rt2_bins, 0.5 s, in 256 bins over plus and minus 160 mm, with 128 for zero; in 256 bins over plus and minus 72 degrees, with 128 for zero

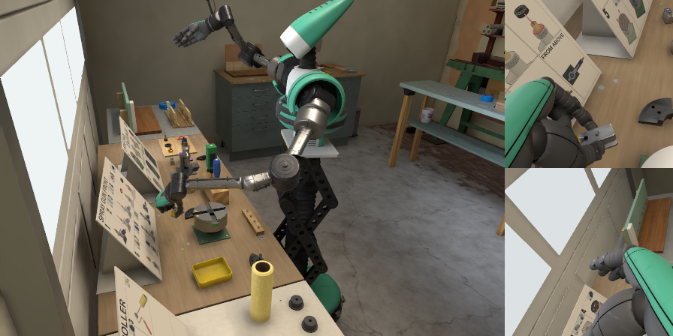R 508 -222 633, 76 40 -51, 40 -91 -11, 96, tips 15 -12 123, 21 106 124, 4 106 125, -13 107 122, -28 104 102. L 507 278 110, -23 -32 -92, -82 57 1, 4, tips 16 -33 124, 17 -59 125, 7 -45 63, -10 -43 56, -22 -41 51. Base. Camera 347 1384 832, -9 -89 -45, -100 9 3

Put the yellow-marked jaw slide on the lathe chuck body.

0 128 128 128 128 128 128 0 128 128 128 128 128 128 128 128 128 128 128 128 128 128 128 119 147 129 128 128 78 255 128 128 128 128 128 128 128 128 128 128 128 128 128 128 128 128 128 128
